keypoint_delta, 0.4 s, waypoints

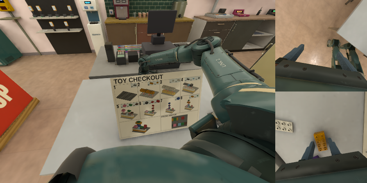R 40 476 525, 0 100 -1, 9 -1 -100, 44. L -462 253 -69, 0 100 0, 88 0 48, 110. Base. Head -29 45. Camera 500, 0 70 71, 100 0 0

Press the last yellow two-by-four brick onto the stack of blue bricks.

R500503499504501461497501541 L499500500502500500502500500 E501500
